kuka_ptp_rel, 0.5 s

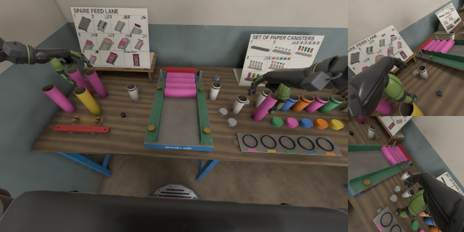R joints 126 82 -110 130 88 -65 27, 393 -268 293, 0 0 -100, 91 41 0, 70, tips 15 4 124, 24 89 125, 6 90 125, -10 40 66, -21 39 59. L joints 80 75 -74 75 125 -59 -31, 532 418 269, 7 -36 -93, -88 41 -23, 82, tips 15 2 124, 23 -95 125, 6 -95 125, -10 -40 66, -21 -39 60. Torso joints 469. Base. Head 3 55. Camera 95 5 607, 57 3 -82, 5 -100 0

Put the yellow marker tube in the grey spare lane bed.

R: PTP_REL {A1 -0.10, A2 -0.21, A3 -0.06, A4 -0.22, A5 -0.02, A6 0.12, A7 -0.01}
R: GRIP(70.7)
L: PTP_REL {A1 -10.47, A2 8.20, A3 -0.26, A4 -2.48, A5 14.52, A6 6.50, A7 -0.68}
